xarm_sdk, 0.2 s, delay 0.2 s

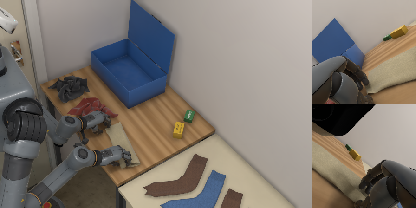R 408 -199 828, 44 -6 -90, 89 -12 44, 22, tips 17 27 124, 25 66 125, 6 66 124, -14 66 121. L 434 1 824, 42 9 -90, -88 -20 -43, 21, tips 17 -28 124, 25 -66 124, 6 -66 124, -14 -66 121. Base. Camera -135 -1134 2242, 43 57 -70, 84 -54 7
right.set_servo_cartesian([408.4, -199.4, 828.1, 153.9, 0.2, 82.3])
right.set_gripper_position(197)
right.move_thumb(16.8, 27.4, 123.5)
right.move_index(25.2, 66.1, 124.6)
right.move_middle(5.6, 66.2, 124.5)
right.move_ring(-14.3, 65.9, 120.6)
left.set_servo_cartesian([434.4, 1.4, 824.5, -154.4, -0.1, -77.2])
left.set_gripper_position(188)
left.move_thumb(16.8, -28.4, 123.6)
left.move_index(25.3, -66.1, 124.3)
left.move_middle(5.6, -66.1, 124.4)
left.move_ring(-14.3, -66.2, 120.8)
base.move(0.0, 0.0, 0.0)

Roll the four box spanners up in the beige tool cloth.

right.set_servo_cartesian([409.1, -198.7, 850.0, 153.9, 0.2, 82.4])
right.set_gripper_position(200)
right.move_thumb(16.8, 27.3, 123.2)
right.move_index(25.2, 66.9, 124.5)
right.move_middle(5.6, 66.3, 124.1)
right.move_ring(-14.5, 65.8, 120.8)
left.set_servo_cartesian([436.6, 1.8, 845.2, -154.4, 0.0, -77.2])
left.set_gripper_position(197)
left.move_thumb(16.7, -27.0, 124.0)
left.move_index(25.3, -66.7, 124.3)
left.move_middle(5.6, -66.2, 124.3)
left.move_ring(-14.8, -66.7, 121.4)
base.move(-0.1, 0.0, 0.0)
